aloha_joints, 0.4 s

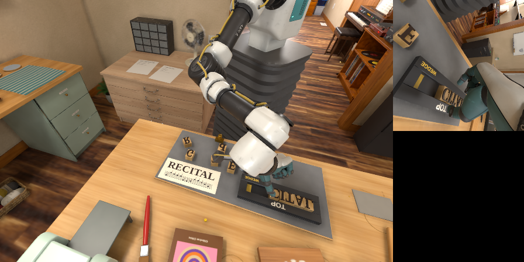R joints 14 53 79 94 -93 -129, 423 -444 77, 48 15 -86, -40 91 -7, 32, tips 15 15 124, 15 79 125, 7 44 73, -10 41 64, -21 39 58. Torso joints 458. Base. Camera 505 -797 559, -57 43 -70, 58 81 2
[0.247, 0.919, 1.386, 1.636, -1.625, -2.256, 0.33, 0.015, 0.015, 0.124, 0.015, 0.079, 0.125, 0.007, 0.044, 0.073, -0.010, 0.041, 0.064, -0.021, 0.039, 0.058, 0.458, 0.000, 0.000, 0.000]

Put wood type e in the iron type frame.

[0.031, 1.010, 1.722, 1.420, -1.387, -1.634, 0.33, 0.015, 0.015, 0.124, 0.015, 0.079, 0.125, 0.007, 0.044, 0.074, -0.010, 0.040, 0.066, -0.021, 0.039, 0.059, 0.458, 0.000, 0.000, 0.000]
